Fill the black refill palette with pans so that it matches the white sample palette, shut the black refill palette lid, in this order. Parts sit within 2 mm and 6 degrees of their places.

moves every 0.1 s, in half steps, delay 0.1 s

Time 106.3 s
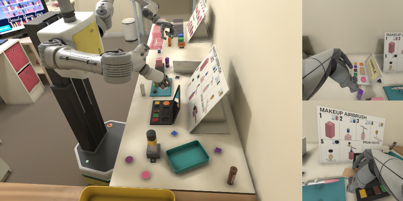C539 R497668486522591535584500446016t516528622i518573624m507548572r489545564e454587404 L513644587506582443401500489016t516472622i518427623m507453580r489456571e424564661

R500522392502462499500
R504548407503464501500
R506568430502466499500
R504570459502474499500
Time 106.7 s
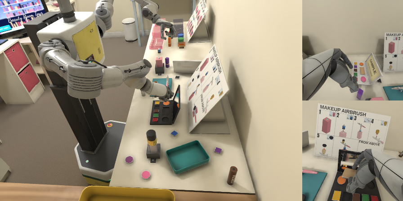C539 R497674464512590541596500471016t516528622i518572624m507548572r489545563e434583384 L513644587506582443401500489016t516472622i518427623m507453580r489456571e424565661

R501560481502482499500
R499542494
R497524499e506518503
Rt500503500
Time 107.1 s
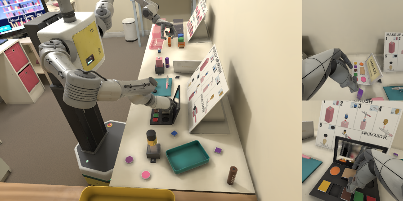C539 R497686459507590543599500485016t516528622i518572624m507548572r489545563e432589382 L513644587506582443401500489016t516472622i518427623m507453580r489456571e424565661

Rt500503500i500497499r500500501
R499498498t500503499m500499501
R499500498t500503499
Rt499503499r500499501
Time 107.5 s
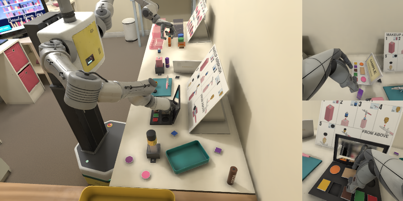C539 R497688459507590543599500485016t516528623i518572624m507548572r489545564e432590382 L513644587506582443401500489016t516472622i518427623m507453580r489456571e424565661

hold
hold
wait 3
R499498498510500501500
R501500497518500503500e488512491
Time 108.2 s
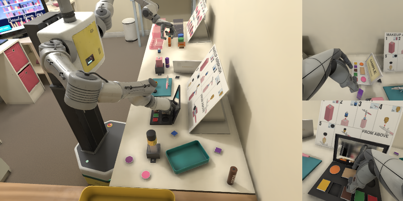C539 R497688459507590543599500485016t516527622i518572624m507547573r489544565e432590382 L513644587506582443401500489016t516472622i518427623m507453580r489456571e424565661

hold
R498502497505500501500e492516493
R497504499e493516495
R497506499e499514498
